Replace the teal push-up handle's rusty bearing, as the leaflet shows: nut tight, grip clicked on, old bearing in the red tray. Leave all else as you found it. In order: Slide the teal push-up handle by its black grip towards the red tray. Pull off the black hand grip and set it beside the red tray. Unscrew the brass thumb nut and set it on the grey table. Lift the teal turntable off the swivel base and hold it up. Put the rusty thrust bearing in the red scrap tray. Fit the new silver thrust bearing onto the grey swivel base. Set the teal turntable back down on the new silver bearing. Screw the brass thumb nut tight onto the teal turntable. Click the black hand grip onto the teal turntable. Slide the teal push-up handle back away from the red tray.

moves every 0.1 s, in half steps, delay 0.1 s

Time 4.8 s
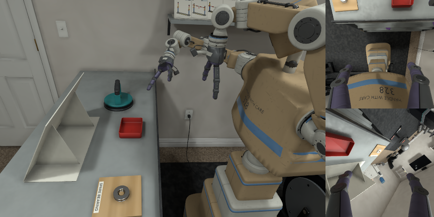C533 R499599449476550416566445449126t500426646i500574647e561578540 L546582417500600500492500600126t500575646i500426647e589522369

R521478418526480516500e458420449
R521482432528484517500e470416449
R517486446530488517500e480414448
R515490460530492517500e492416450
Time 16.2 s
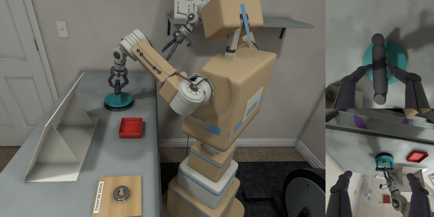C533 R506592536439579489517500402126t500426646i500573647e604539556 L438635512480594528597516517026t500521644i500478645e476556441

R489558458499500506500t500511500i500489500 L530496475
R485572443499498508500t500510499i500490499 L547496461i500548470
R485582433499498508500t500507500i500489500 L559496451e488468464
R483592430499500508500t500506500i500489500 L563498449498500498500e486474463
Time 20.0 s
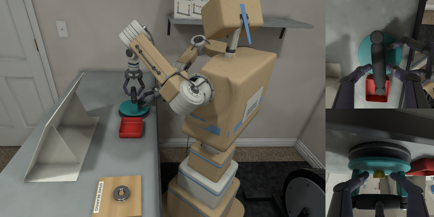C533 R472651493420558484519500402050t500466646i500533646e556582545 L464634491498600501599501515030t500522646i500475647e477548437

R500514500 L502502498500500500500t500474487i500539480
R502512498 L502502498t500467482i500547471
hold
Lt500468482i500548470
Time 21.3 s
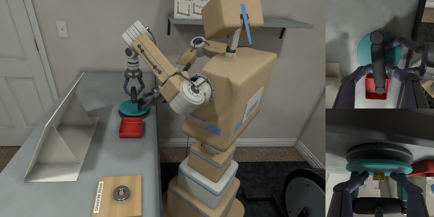C533 R472652493419557484519500402049t500466646i500533647e556584545 L465634492500600499599500515025t500520645i500478646e479549438

L502480498
L503486496
L501488496
L500488498
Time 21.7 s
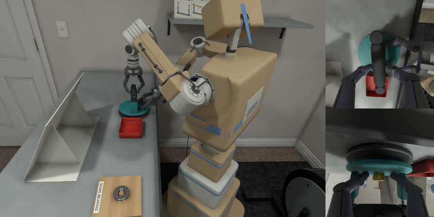C533 R472652493419557484519500402049t500467646i500533647e556584545 L465630492500600500599500515025t500519645i500477646e479547438

L502490498
Ri500502500 L503492496
hold
Ri500503500
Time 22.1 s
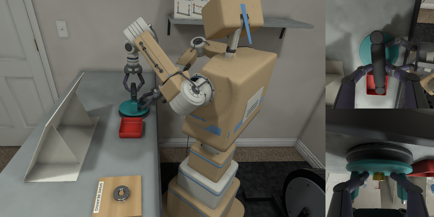C533 R472652493419557484519500402049t500467646i500533647e556584545 L465628492500600500599500515025t500519645i500477646e480546437

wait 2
Rt500500501
hold
Ri500502501 L502502498
hold
Rt500499500 L502504498
L502502498
hold
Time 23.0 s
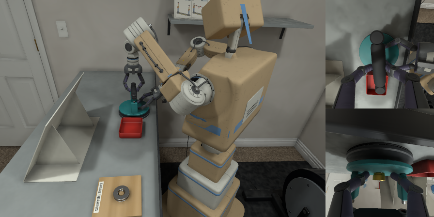C533 R472652493419557485519500402049t500467646i500533647e556584545 L465628492500600500599500515025t500519645i500477646e480546438

Rt500499500
R504508499 L499496492500496500500
R508502499 L499490482500490500500
R518494503t500498500 L496486461500480500500
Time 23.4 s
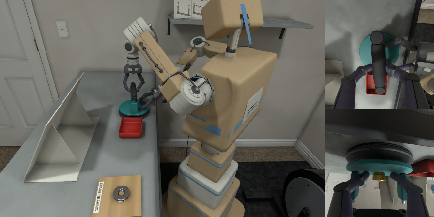C533 R472652493419557484519500402049t500467646i500533647e556584545 L464627491500600500599500517025t500519645i500477646e480546437

R532486505 L492486438500466500500
R550478504t500499500i500499500 L486490413500452500500
R566474503500502498500t500505500i500494500e524458524 L484496396500442500500
R578468496501506496500i500494499e522446514 L482506388500438502500
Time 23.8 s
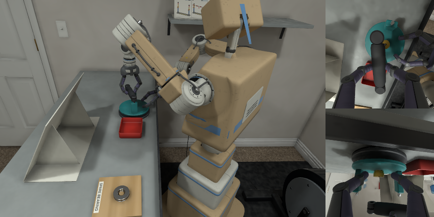C533 R479649494420558485519500402052t500465646i500534647e559581548 L462625477500600500590500543025t500519645i500477646e474542426

R585462487501510494500t500505500i500494499e507432493 L482516388498438502500
R586454480501512492500t500501499i500497499e488406460 L481530390498438500500
R579452474502514490500t500510497i500485496e476384423 L483540394498440500500
R564456478502512490500t500503500i500498500e480386410 L483548394498440500500
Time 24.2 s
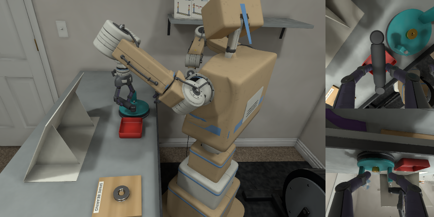C533 R498639490422562490512499401036t500473645i500525646e558563543 L457630452499600500559501581025t500519645i500477646e462545400

R547468485503512492500t500510498i500486496 L482552396498440500500
R527484494t500497502i500505502 L482554398498440500500
Rt500497501 L485554404498444502500
R506502501 L486560411498448502500
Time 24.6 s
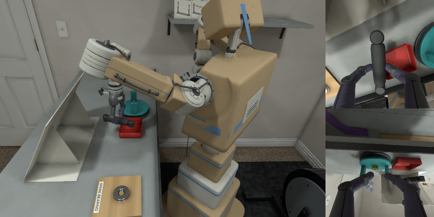C533 R504634489424564495507500400027t500477645i500520645e556552531 L453639433500600499525501597025t500519645i500477646e458552386

R504502501 L488562425498456502500e497538441
L493562444498468500500e498532459
L498558465500480500500e497528479
L501548484500490502500e495524491
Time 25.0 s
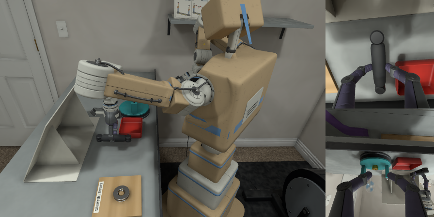C533 R504634489424564495506500400035t500474646i500526647e556552531 L451654418501600498495502600025t500519645i500477646e456563372

L501532496e496514501
L502520500e496514499
L502510500
L502504500500500500500
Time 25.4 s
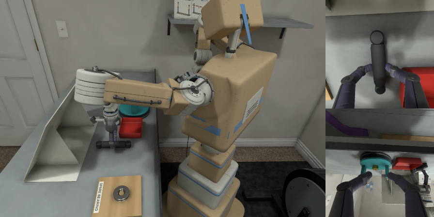C533 R504634489424564495506500400035t500474646i500526647e556552531 L450659418500600498494502600025t500519645i500477646e455567371

hold
hold
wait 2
L504500503
hold
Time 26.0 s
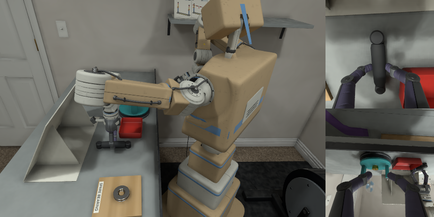C533 R504634489424564495506500400035t500474646i500526647e556552531 L450658418500600498494502600025t500519645i500477646e455567372

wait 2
Lt500483493i500528488
L502500500t500501500i500501500
Lt500502500i500498500
Lt500503500i500496500
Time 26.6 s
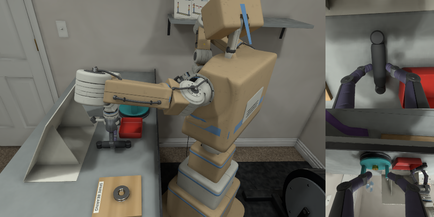C533 R504634489424564495506500400035t500474646i500526647e556552531 L450658418500600498494502600028t500522645i500476646e455567372

Lt500510500i500491500
L502498500t500512500i500490500
L502490500t500508500i500494500
L504476503t500503500
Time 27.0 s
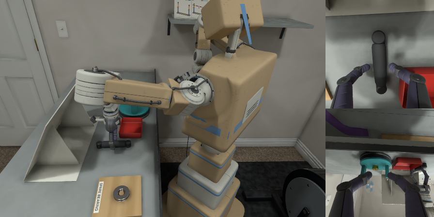C533 R504634489424564495506500400035t500474646i500526647e556552531 L450657418500600498494502600049t500533645i500467646e455567372

L506458511500506500500t500500501
L508442524500514500500t500501501
L511434546500528500500t500493499i500511498
L515434569500540500500t500498500i500502500
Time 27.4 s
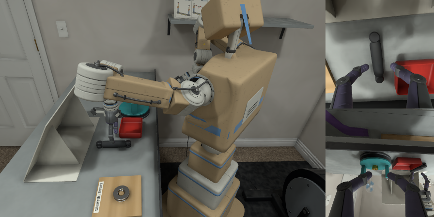C533 R504634489424564495506500400035t500474646i500526647e556552531 L451646423499600499504501600047t500532646i500469646e456561374

L520442590500550500500t500490498i500514497
L523450599500556500500t500502501i500497501
L524452605500562498500
L522456605500562498500e527452598
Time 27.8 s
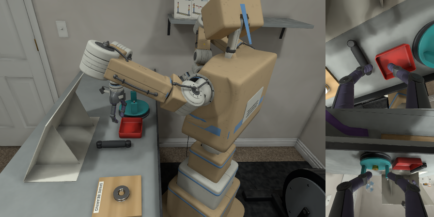C533 R504634489424565495506500400035t500474646i500526647e556552531 L455635443499600498542502591041t500530646i500472646e458551392

L523460609502562498500
L523468609502562500500
L525480611502564500500
L525490611502566500500
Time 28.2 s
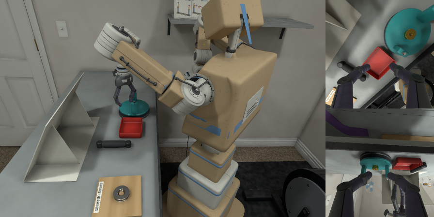C533 R504634489424564495506500400035t500474646i500526647e556552531 L459628462499600499574501568045t500531646i500470646e463546408

L525500611502564500500
L520512602502560500500
L517526584502550500500
L514540561502536500500
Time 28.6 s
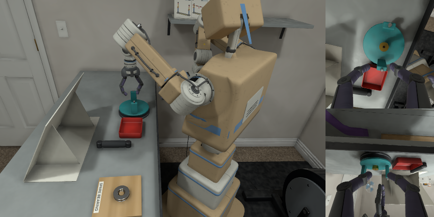C533 R504634489424564495506500400035t500474646i500526647e556552530 L463629485500600499596500529045t500531646i500470646e473546430

L509548534502522500500
L504546515
L502528502
L502510498
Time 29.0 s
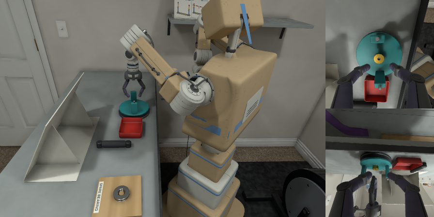C533 R504634489424564495506500400035t500474646i500526647e556552530 L464638492500600500599500516045t500531646i500470646e476553439

L502502498500500500500
L502502498
hold
hold
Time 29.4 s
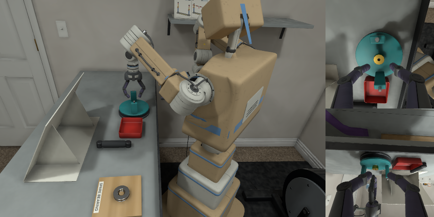C533 R504634489424564495506500400035t500474646i500526647e556552530 L464638492500600499599500516045t500531646i500470646e476553439

hold
L503502496
L501502494
hold
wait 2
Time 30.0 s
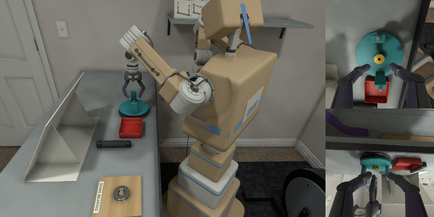C533 R504634489424564495506500400035t500474646i500526647e556552531 L464638492500600500599500516045t500531646i500470646e476553439

L504508499
L504518499
L504532499
L502542498502500500500
L500544498
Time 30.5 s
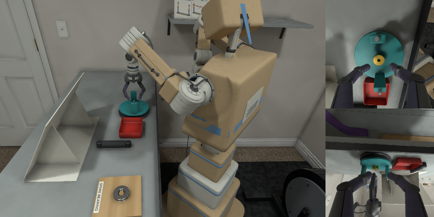C533 R504634489424564495506500400035t500474646i500526647e556552531 L464641492500600499599500516045t500531646i500470646e475555440

L502542498t500495500i500505500
L502534498i500510500
L502524498t500494500i500505500
Lt500494500i500499500
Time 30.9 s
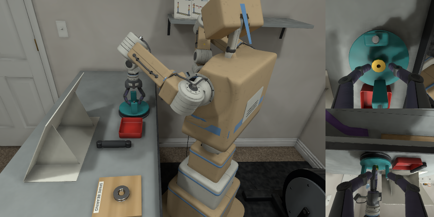C533 R504634489424564495506500400035t500474646i500526647e556552530 L464649492500600500599500516038t500528646i500473646e473559440

Lt500499500i500501500
Lt500492497i500515496
Lt500481492i500533487
Lt500469484i500547473
